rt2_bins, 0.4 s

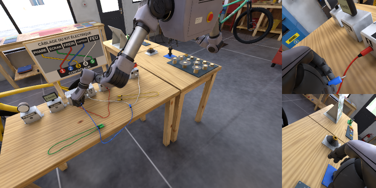R 399 -330 214, 0 2 -100, 100 0 0, 96, tips 15 -12 123, 26 105 124, 5 106 125, -16 106 122, -40 102 103. L 301 663 70, 1 0 -100, 4 -100 0, 7, tips 16 -37 123, 22 -60 124, 5 -59 124, -12 -43 56, -28 -40 51. Base. Camera -512 667 672, 66 -41 -63, -58 -81 -7

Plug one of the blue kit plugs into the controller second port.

0 128 128 128 128 128 128 0 128 128 128 128 128 128 128 128 128 128 128 128 128 128 128 173 130 111 127 130 136 255 128 128 128 128 128 128 128 128 128 128 128 128 128 128 128 128 128 128
